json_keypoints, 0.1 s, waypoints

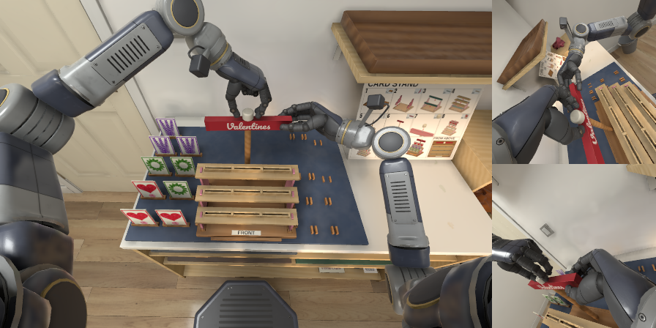R 507 -98 306, -2 97 -26, 100 2 -1, 18, tips 15 31 124, 21 63 126, 4 64 125, -12 64 122, -27 66 109. L 507 -3 339, 0 1 -100, -12 99 1, 36, tips 16 -21 124, 24 -72 126, 6 -72 126, -10 -42 60, -22 -40 55. Base. Head 0 54. Camera 107 1 683, 58 0 -82, 0 -100 0
{"right": {"points": [509.3, -213.5, 337.1, 488.1, -98.0, 306.1, 526.0, -97.3, 305.7], "thumb": [15.2, 30.5, 124.1], "index": [20.5, 63.1, 125.5], "middle": [3.9, 63.8, 125.1], "ring": [-12.4, 64.1, 121.9], "little": [-27.2, 66.1, 109.0]}, "left": {"points": [507.0, -4.1, 459.2, 503.5, 24.4, 339.3, 509.9, -31.2, 339.0], "thumb": [15.5, -21.2, 124.5], "index": [23.9, -71.8, 125.7], "middle": [6.0, -72.5, 125.9], "ring": [-10.0, -41.6, 60.3], "little": [-21.7, -40.1, 55.0]}, "base": [0.0, 0.0, 0.000], "head": [0.000, 0.950]}

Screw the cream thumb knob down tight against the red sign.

{"right": {"points": [508.2, -214.8, 337.3, 488.2, -99.0, 306.4, 525.8, -98.7, 306.1], "thumb": [15.3, 30.7, 124.0], "index": [20.3, 63.5, 125.4], "middle": [3.9, 63.7, 125.1], "little": [-27.2, 66.2, 109.0]}, "left": {"points": [507.6, -4.9, 458.7, 492.7, 19.7, 338.9, 521.1, -28.3, 338.5], "thumb": [15.7, -20.3, 124.5], "index": [23.9, -72.0, 125.7], "middle": [6.0, -72.8, 125.9], "ring": [-10.0, -41.6, 63.1], "little": [-20.8, -39.2, 57.9]}, "base": [0.2, 0.1, 0.000], "head": [0.012, 0.939]}
